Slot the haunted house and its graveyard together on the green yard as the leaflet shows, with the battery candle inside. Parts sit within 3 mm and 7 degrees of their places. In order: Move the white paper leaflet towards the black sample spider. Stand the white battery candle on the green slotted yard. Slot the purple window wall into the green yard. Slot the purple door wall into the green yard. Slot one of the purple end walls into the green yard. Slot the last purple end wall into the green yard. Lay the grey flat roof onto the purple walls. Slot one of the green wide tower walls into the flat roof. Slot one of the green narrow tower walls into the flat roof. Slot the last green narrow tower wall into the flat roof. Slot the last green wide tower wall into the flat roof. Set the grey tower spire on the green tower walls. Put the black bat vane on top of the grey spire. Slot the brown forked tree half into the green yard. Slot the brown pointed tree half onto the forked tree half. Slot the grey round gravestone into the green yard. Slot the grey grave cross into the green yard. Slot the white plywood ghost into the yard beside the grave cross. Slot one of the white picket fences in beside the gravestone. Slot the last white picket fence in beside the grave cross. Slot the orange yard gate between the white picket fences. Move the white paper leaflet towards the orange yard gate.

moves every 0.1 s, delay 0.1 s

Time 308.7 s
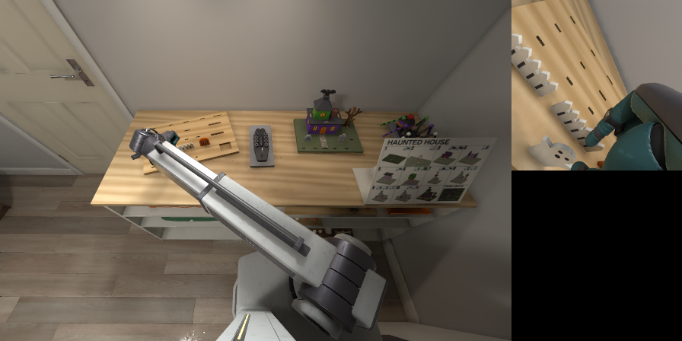C557 R407680389532594510470500595002t521530622i521565623m505529574r492526570l482529563e423629344 E500557

R499517501
R499520501
R500517500
R500509500
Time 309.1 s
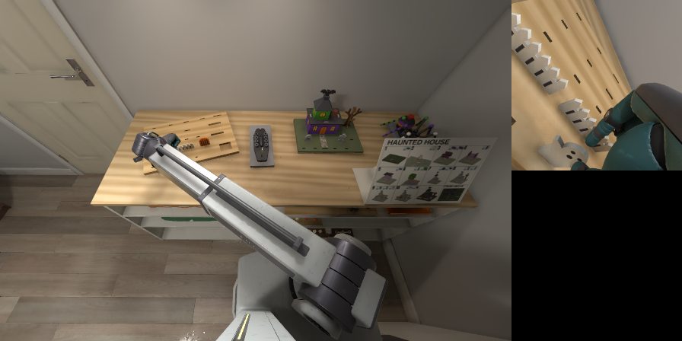C557 R406686389533594510470500595002t521530622i521565623m505529574r492526570l482529563e423635344 E500557

R501503501
hold
R501500501
Rt500506500i500495499
Rt500509500
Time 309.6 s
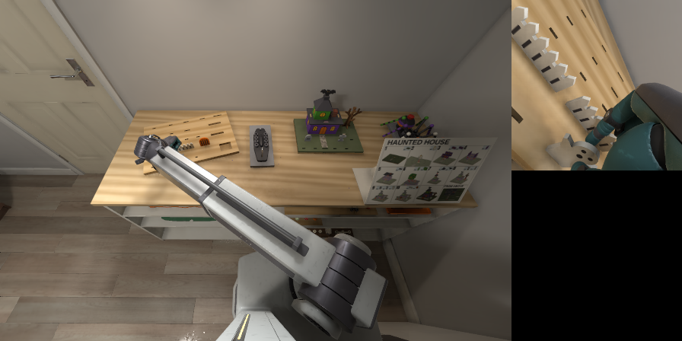C557 R406688389532594510470500595002t521530622i521565623m505529574r492526570l482529563e423636344 E500557

Ri500495499
Ri500495499
Ri500495499
Ri500495499
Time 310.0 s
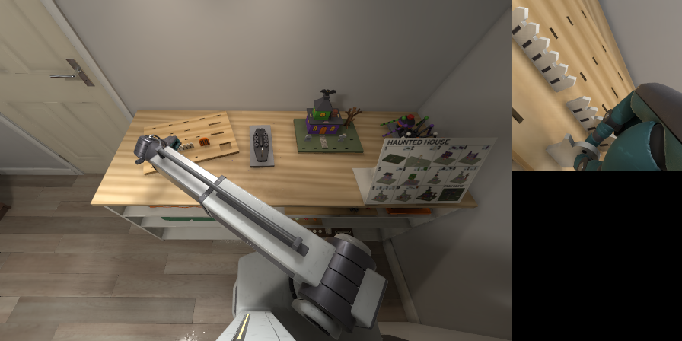C557 R406688388532594510470500595000t521538622i521558621m505529574r492526570l482529563e423636344 E500557

Rt499501500i500495499
Rt499502500
Rt498504500i500495499
Rt499505499i500494498
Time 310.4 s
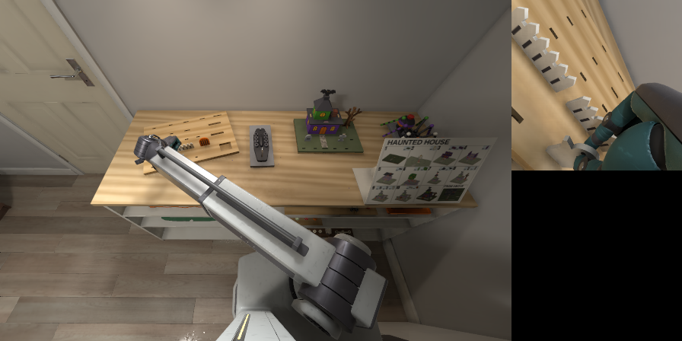C557 R406688388532594510470500595000t521537623i521556621m505529574r492526570l482529563e423636344 E500557

Rt500507498i499491497
Rt502508497i499490496
hold
R501499501
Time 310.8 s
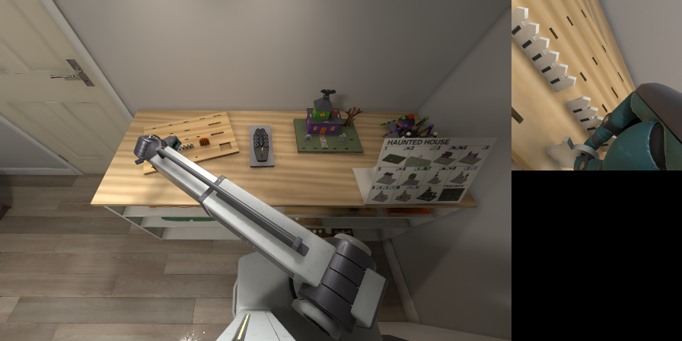C557 R406688388532594510470500595000t521538623i521554621m505529574r492526570l482529563e423636344 E500557

R501495501
R501490501
R502482500
R504475501
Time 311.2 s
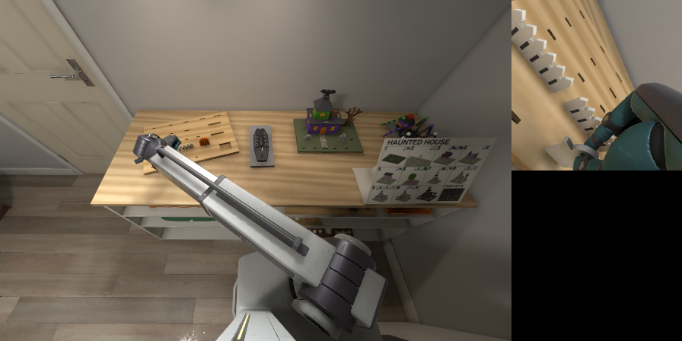C557 R406686389532594510470500595000t521538623i521554621m505529574r492526570l482529563e423634344 E500557

R517471505
R532474509
R546483513500501500500
R553492514500502499500
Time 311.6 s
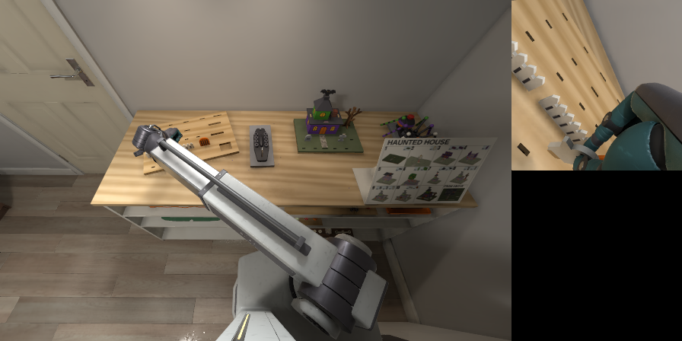C557 R415674391532594510470500595000t521537623i521554620m505529574r492526570l482529563e434624346 E500557

R556496515500502499500
R556497515500502500500
R556497515499502500500
R556497514499502499500
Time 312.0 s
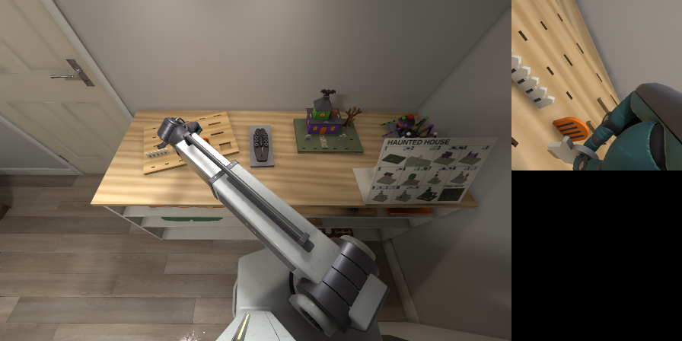C557 R438673397532594509472500596000t521537623i521554620m505529574r492526570l482529563e453623350 E500557

R556497514500502499500
R556497513500502500500
R557497513500502500500
R556497513500502499500
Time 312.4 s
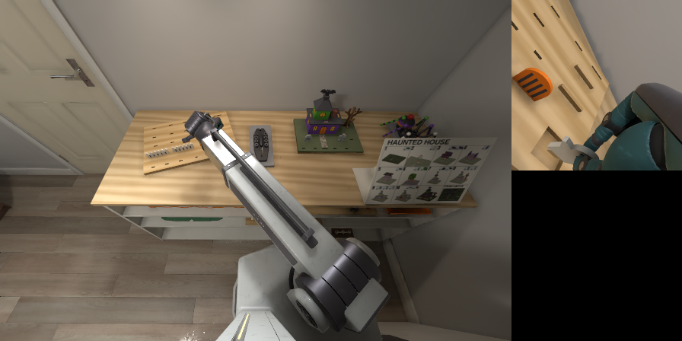C557 R460671402532594507475501597000t521537623i521554620m505529574r492526570l482529563e473621353 E500557

R556497512500502499500
R556497511500502500500
R557497511500502500500
R556497511500502499500
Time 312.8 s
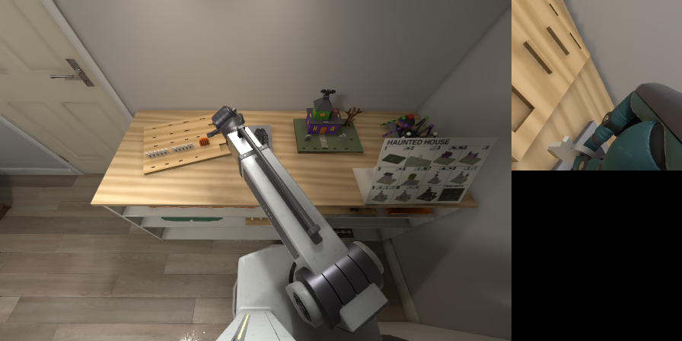C557 R484670407533594507477501597000t521537623i521554620m505529574r492526570l482529563e492621356 E500557

R557497511500502499500
R557497511
R557497510500502500500
R557497510
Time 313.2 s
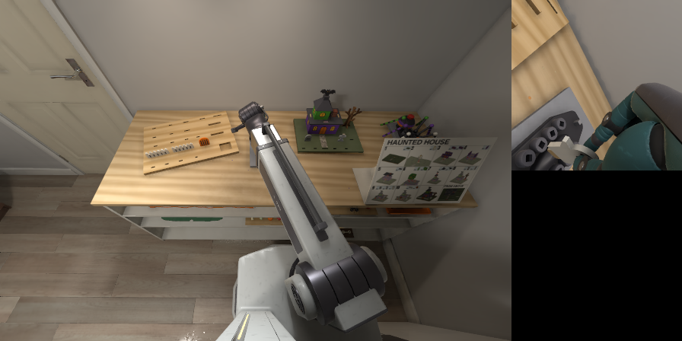C556 R510662414533594506479501598000t521537623i521554620m505529574r492526570l482529563e513613362 E500557

R557497509500502499500
R557497509500502499500
R557497508500502499500
R557497508500502499500
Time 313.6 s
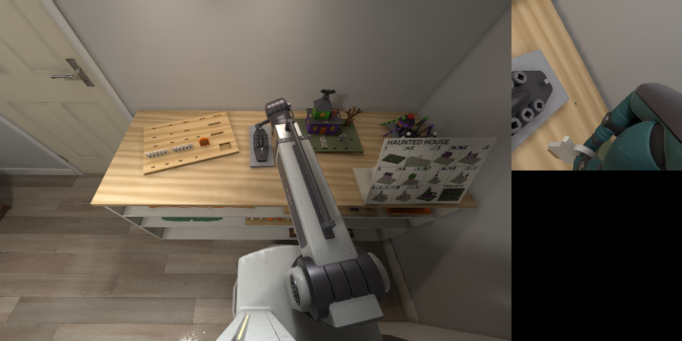C556 R533661418533594504482502598000t521537623i521554620m505529574r492526570l482529563e532612365 E500557

R557497508500502500500
R557498508500502500500
R556498507500502499500
R557497507500502499500
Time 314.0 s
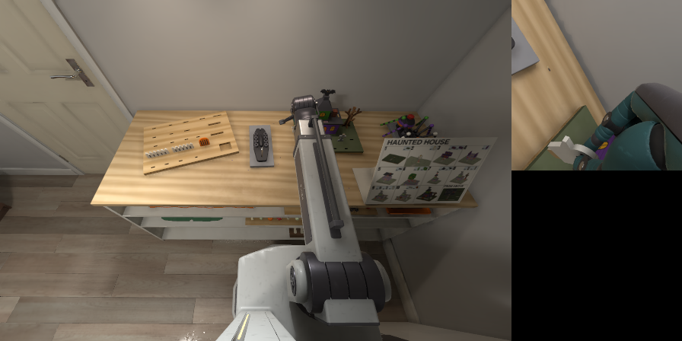C556 R556660421533594503484502599000t521537623i521554620m505529574r492526570l482529563e550611368 E500557

R558497506500502499500
R557497506500502499500
R557497506
R556497506500502500500
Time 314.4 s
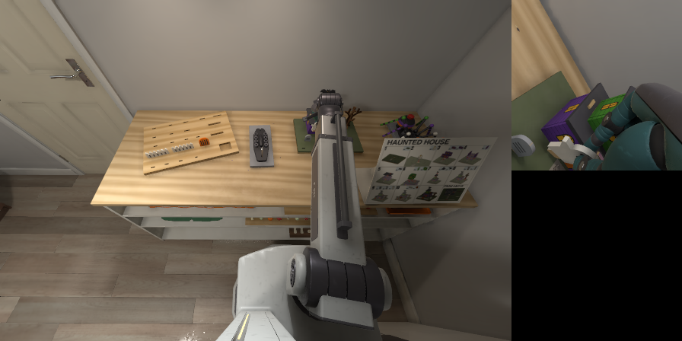C556 R580659424534594502487502599000t521537623i521554620m505529574r492526570l482529563e569610371 E500557

R557497505
R557497504500502499500
R557497504499502499500
R556498504499502499500
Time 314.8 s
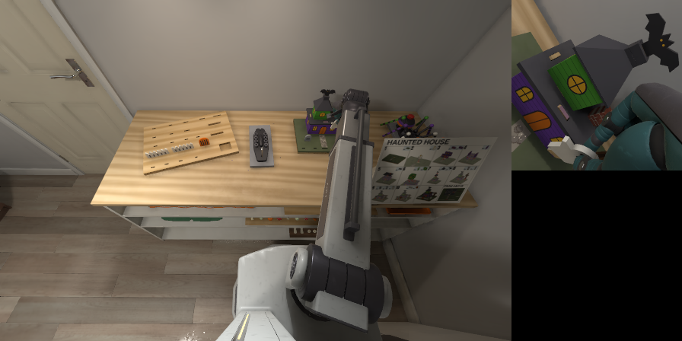C556 R603657425533594501489503599000t521537623i521554620m505529574r492526570l482529563e588608375 E500557

R553504504500502500500
R548513503
R537524502500501499500
R524531502500501499500
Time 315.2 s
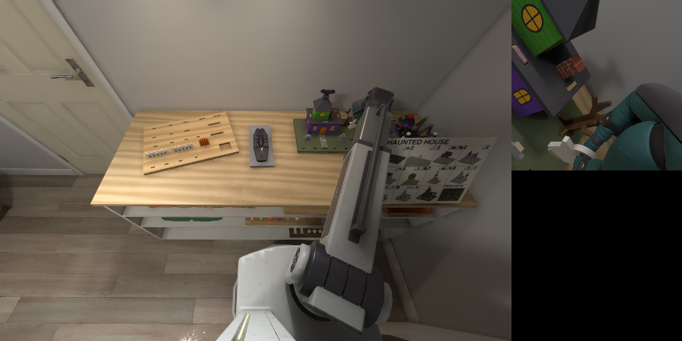C556 R625661427533594500491503600000t521537623i521554620m505529574r492526570l482529563e605612377 E500557

R512529501
R505523501
R501516500
R499510500
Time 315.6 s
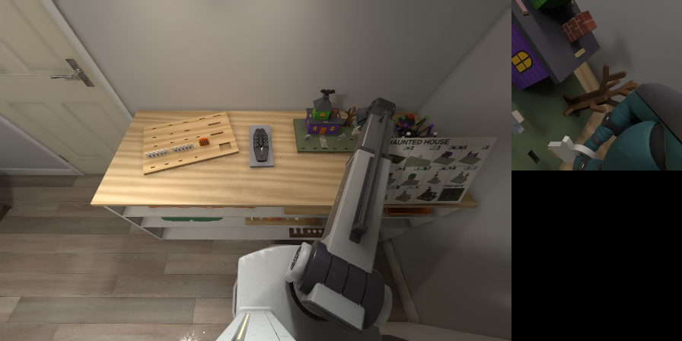C556 R629672427534594500492503600000t521537623i521554620m505529574r492526570l482529563e607621378 E500557

R499505500
hold
R500500501
hold
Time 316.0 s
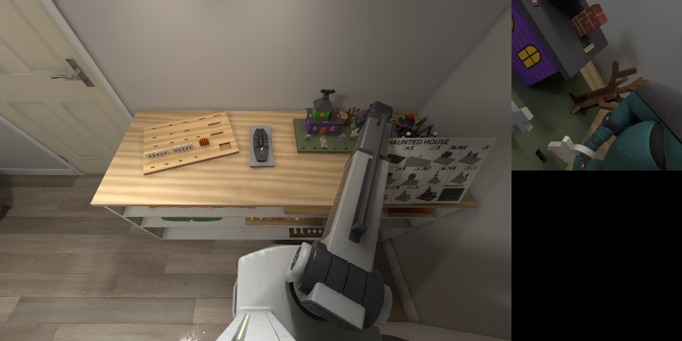C556 R629673427534594500492503600000t521537623i521554620m505529574r492526570l482529563e607622378 E500557

hold
hold
hold
R499501500
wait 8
R500500501498502500500
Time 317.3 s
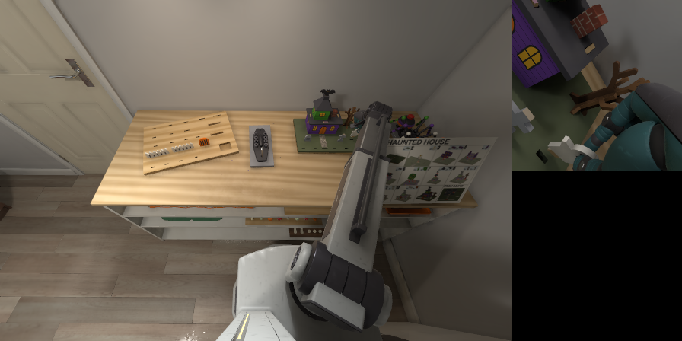C556 R629674427534594500492503600000t521537623i521554620m505529574r492526570l482529563e607622378 E500557

R500501501497503500500
R500502502496504499500
R500502502495504499500
R499502502495504500500
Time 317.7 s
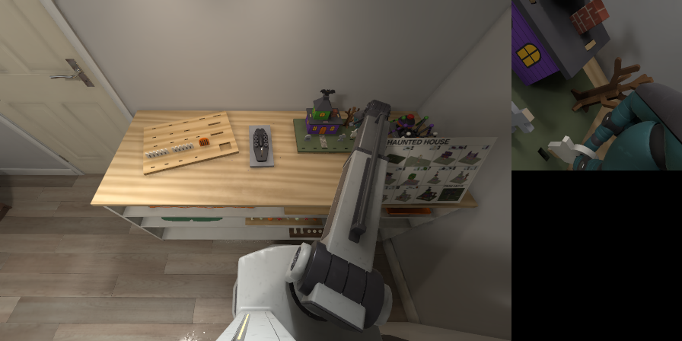C556 R629674427534594493497508600000t521537623i521554620m505529574r492526570l482529563e606622381 E500557

R499502502495504500500
R499502502496504500500
R500502501496503500500
R500502501496503500500
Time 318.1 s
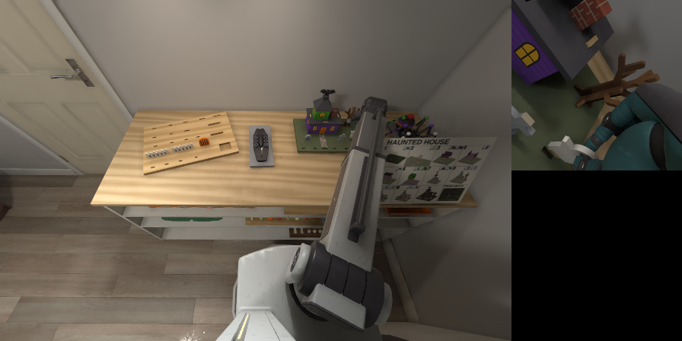C556 R629675427534593486503514599000t521537623i521554620m505529574r492526570l482529563e605621385 E500557

R500503502496503500500
R499503502497502500500
R499503501
R500505500
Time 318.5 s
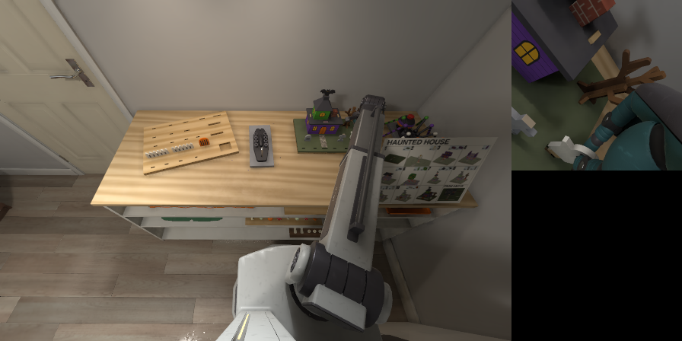C556 R629676427533592481505519598000t521537623i521554620m505529574r492526570l482529563e604621387 E500557

R500507500
R500508500
R500508501
R500506501
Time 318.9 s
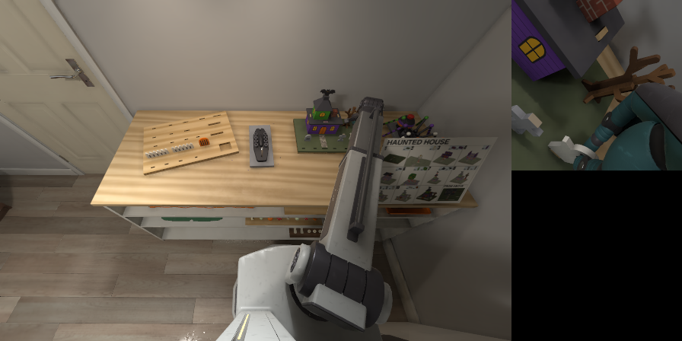C556 R629679427533592481505519598000t521537623i521554620m505529574r492526570l482529563e605624387 E500557

hold
hold
Rt503491500i500508502
Rt506488499i499505501
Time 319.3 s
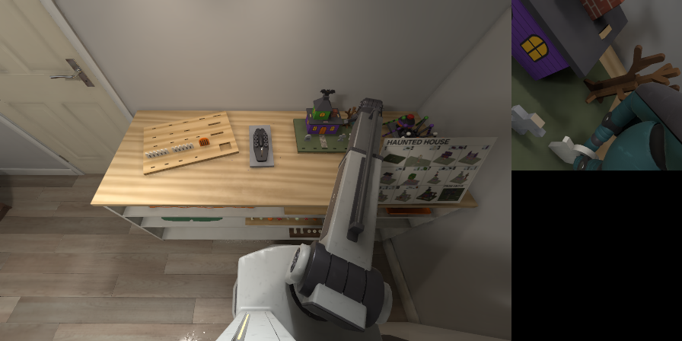C556 R629680427533592481505519598000t521536623i521554621m505529574r492526570l482529563e605624387 E500557

Rt508488499
Rt500489499i499505500
Rt496497500i500505501
Rt495502500i501508501
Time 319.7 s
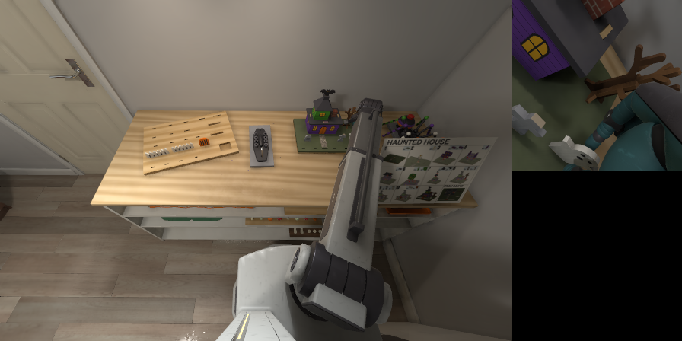C556 R629680427533592481505519598008t525523622i520562622m505529574r492526570l482529563e605625387 E500557

Rt497504500i501507501
Rt498503500
hold
hold
R500488500
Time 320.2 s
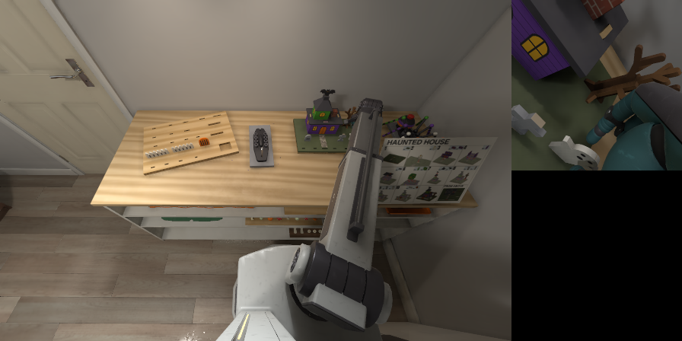C556 R629680427533592481505519598007t521526622i521568623m505529574r492526570l482529563e605624387 E500557

R498475500
R490464499
R480463499500499501500
R465472497501498503500
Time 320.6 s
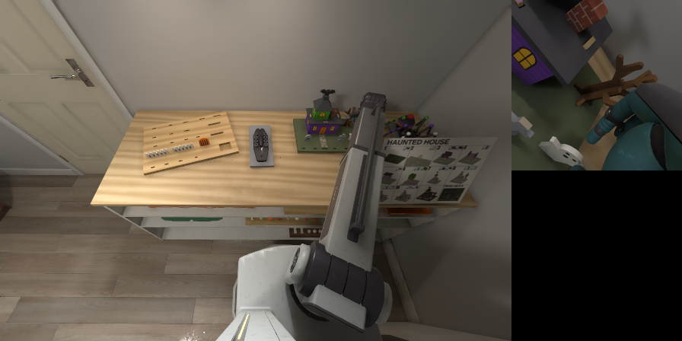C556 R626669427533592481505518598007t521527622i521569623m505529574r492526570l482529563e601614386 E500557

R453486496501498504500
R446496496501498504500
R444501496501498504500
R443504496501497504500
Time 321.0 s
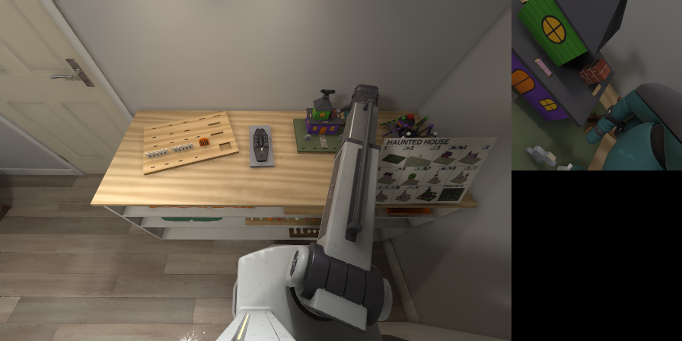C556 R606664425529594484501517599007t521527622i521569623m505529574r492526570l482529563e585611382 E500557

R444504496501497504500
R443504496501497505500
R444504496501498505500
R444504496501498505500
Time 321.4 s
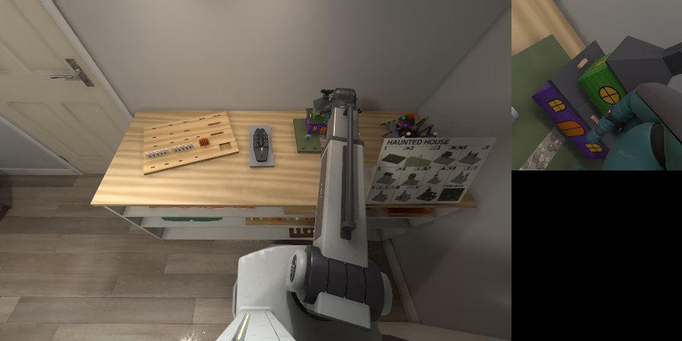C556 R583665423525596487496515599007t521527622i521569623m505529574r492526570l482529563e568612378 E500557

R444503496501497505500
R443503496501497505500
R444503496500497505500
R444503496500497505500
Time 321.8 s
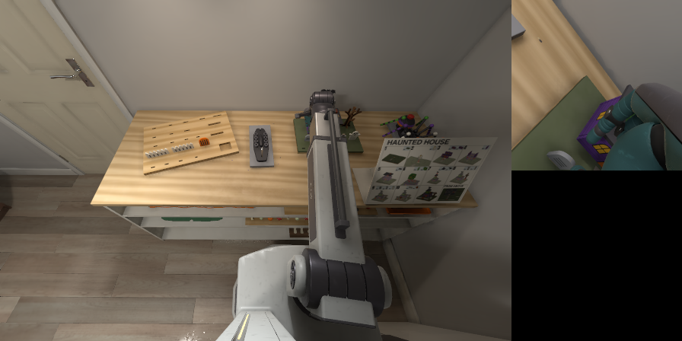C556 R559666421519597489492513599007t521527622i521569623m505529574r492526570l482529563e552613375 E500557

R445503496501498505500
R444504496501498505500
R444504496501497505500
R444503496501497505500
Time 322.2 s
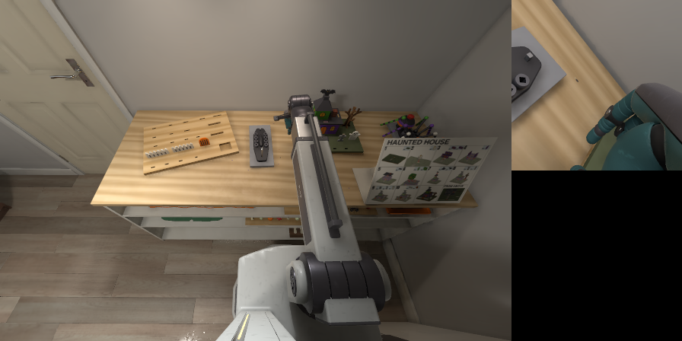C556 R535668419514599490488511599007t521527622i521569623m505529574r492526570l482529563e536614372 E500557

R444503496501498505500
R445503496501498505500
R444504496501497505500
R444503496500497505500
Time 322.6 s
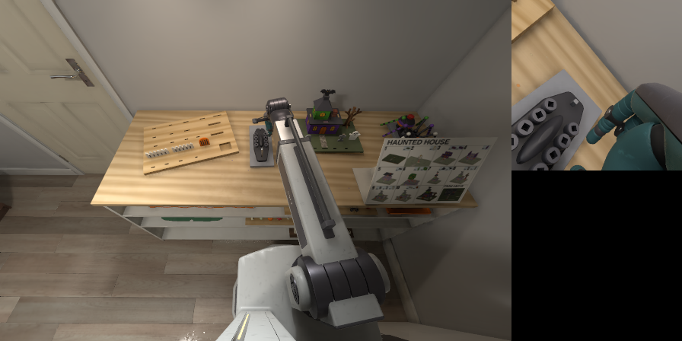C556 R511669417508599492484509598007t521527622i521569623m505529574r492526570l482529563e519616370 E500557

R444503496500498505500
R444503496501498505500
R444503496501497505500
R445503497500497505500
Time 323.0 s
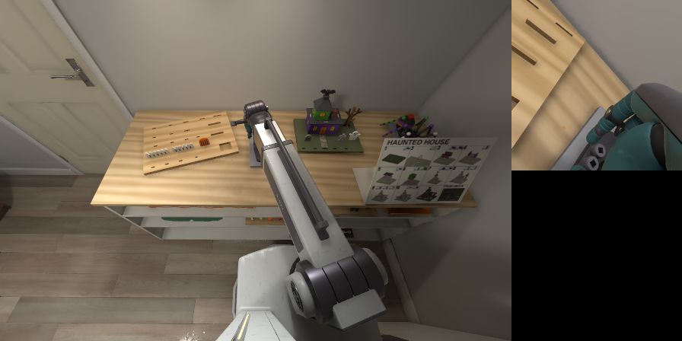C556 R488670415503600493480507598007t521527622i521569623m505529574r492526570l482529563e503617369 E500557

R444503497500498505500
R444503496501498505500
R445503496501498505500
R445503496500498505500
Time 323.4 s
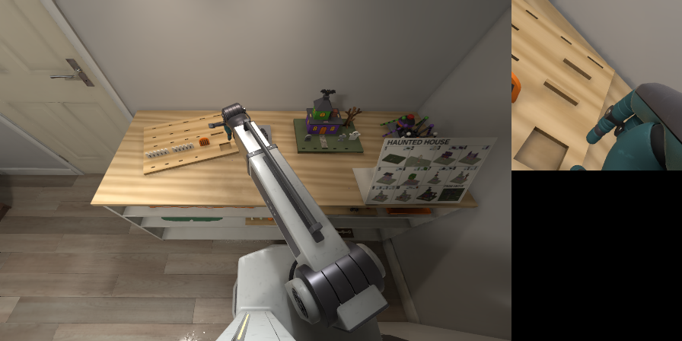C556 R464672413497600494477505597007t521527622i521569623m505529574r492526570l482529563e486619369 E500557

R445503496500498505500
R445503496501497505500
R446503496501497505500
R445502497500498505500
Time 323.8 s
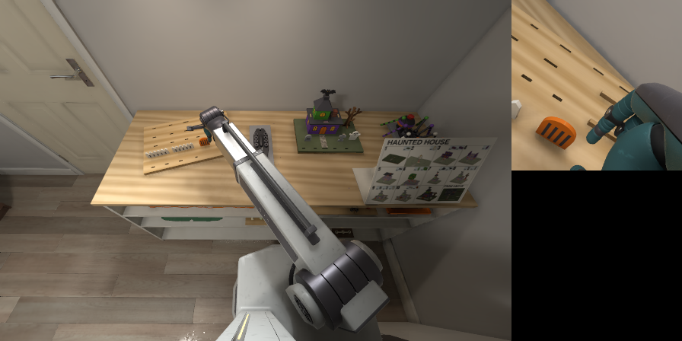C557 R437680408491599495473503596007t521527622i521569623m505529574r492526570l482529563e466628365 E500557

R445502497500498505500
R448502497500498505500
R454503497501498504500
R468507498501499503500
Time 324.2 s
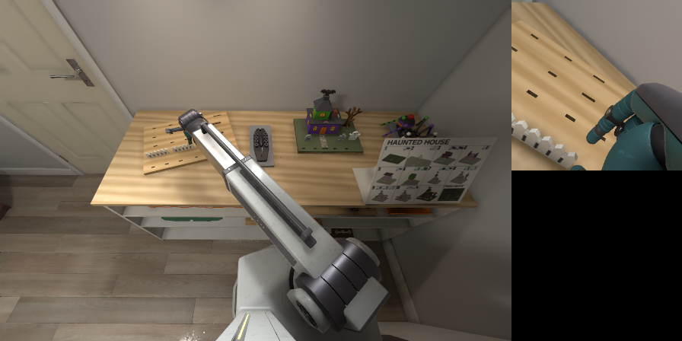C557 R415681406486599494471501596007t521527622i521569623m505529574r492526570l482529563e449630365 E500557

R482511499500499502500
R493511500
R498508500500500501500
R501504500
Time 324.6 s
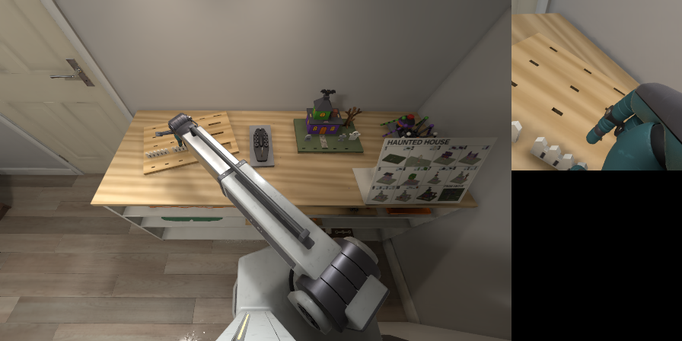C557 R407685406484599495469500595007t521527622i521569623m505529574r492526570l482529563e445634365 E500557

hold
R501500501
hold
R501502501
R502510501
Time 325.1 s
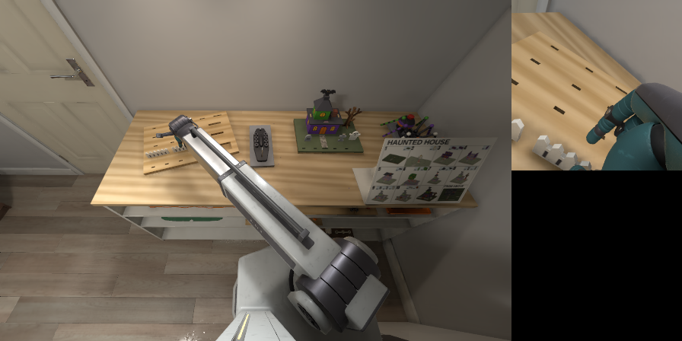C557 R407686405484598495470500595007t521527622i521569623m505529574r492526570l482529563e445634365 E500557

R502519502
R501523502
R501520501
R501512500
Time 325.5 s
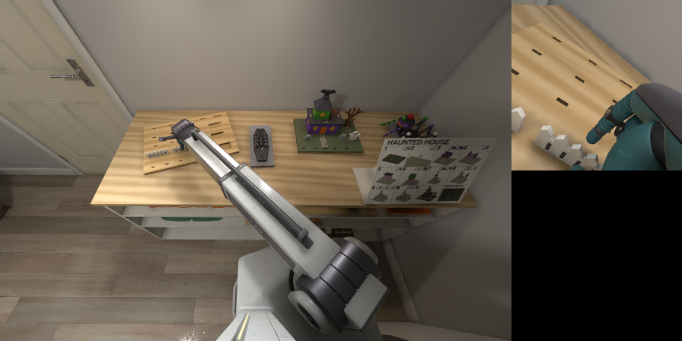C557 R407694406484598495470500595007t521527622i521569623m505529574r492526570l482529563e445641366 E500557

hold
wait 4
R501499501
hold
hold
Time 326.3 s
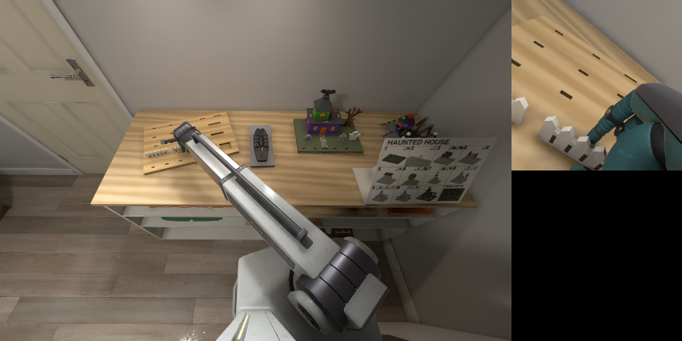C557 R408696406484598495470500595007t521527622i521569623m505529574r492526570l482529563e445642366 E500557

hold
Rt500513500i501495500
hold
Ri500495500
Ri500495499
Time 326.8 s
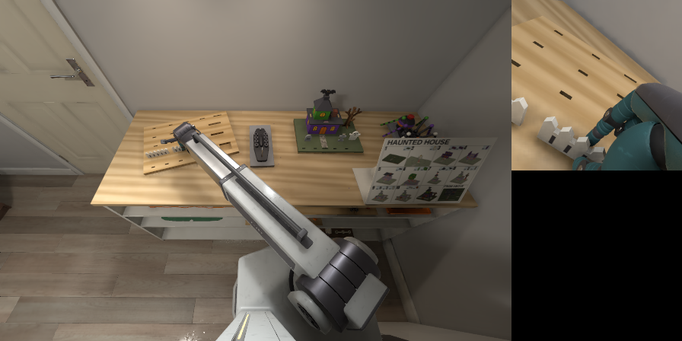C557 R408696406484598495470500595000t521538623i522564623m505529574r492526570l482529563e445642366 E500557

Ri499492498
Ri499491498
Ri499495499
Rt499501499i500495499
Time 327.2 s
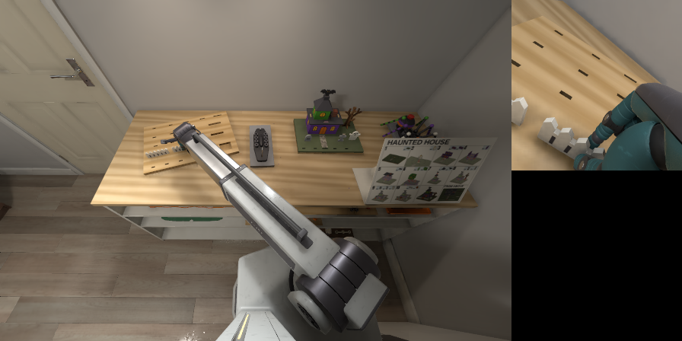C557 R408696406484598495470500595000t521538623i521557622m505529574r492526570l482529563e445642366 E500557

Ri500490497
Rt499503498
Rt499506498
Rt500508497i499495498
R502499500t502511497i499497499
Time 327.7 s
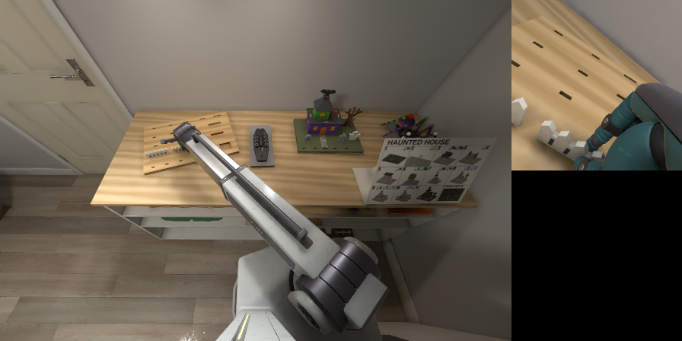C557 R408696406483598495470500595000t520537623i522553621m505529574r492526570l482529563e445642366 E500557

R502495500
R501490500
R501481500
R502473501
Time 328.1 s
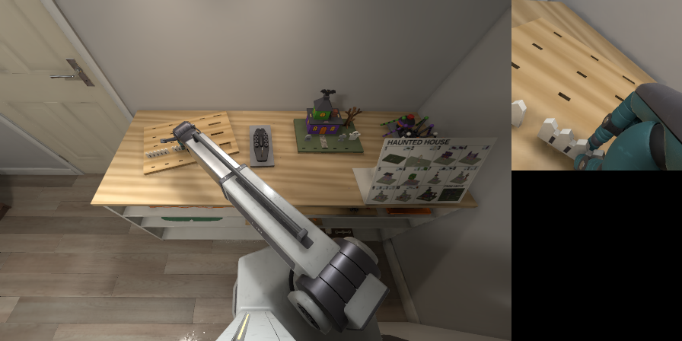C557 R408693406484598495470500595000t521539623i521555621m505529574r492526570l482529563e445639365 E500557

R507464502
R515460503
R531468505500501501500
R546482507500502501500
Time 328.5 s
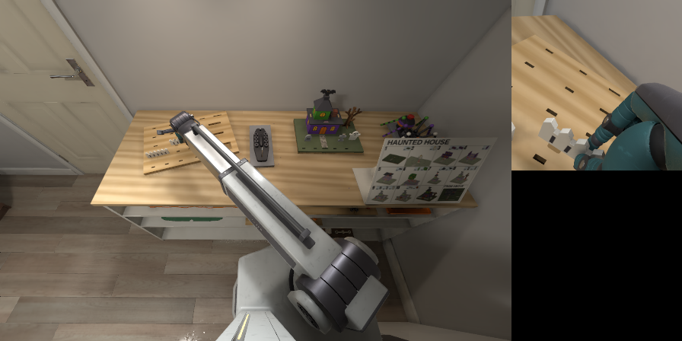C557 R412678406483598495470500595000t521539623i521556621m505529574r492526570l482529563e451627366 E500557

R556492508500503500500
R558497509
R559498509500502500500
R559498508500502500500
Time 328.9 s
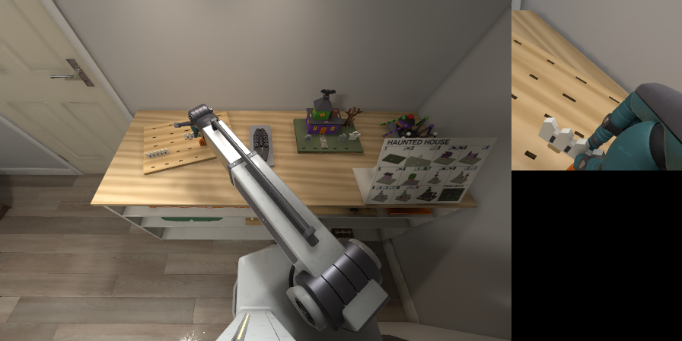C557 R434675410482598496473499596000t521539623i521556621m505529574r492526570l482529563e471625366 E500557

R559498506500503499500
R559498506500503499500
R558498505
R559498505500502500500
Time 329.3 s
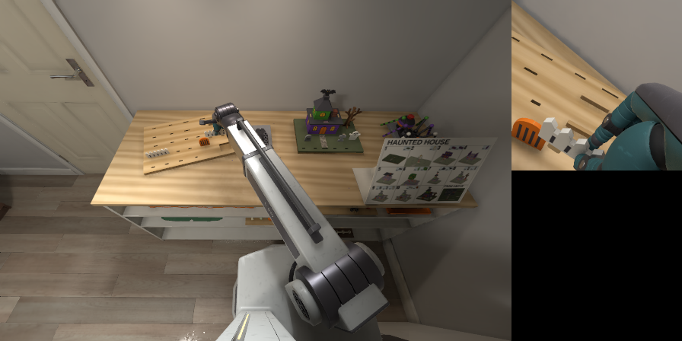C556 R461667416482598497476499597000t521539623i521556621m505529574r492526570l482529563e494617369 E500557

R558498504500503500500
R558498503499503499500
R559498502499502499500
R558498501500502499500
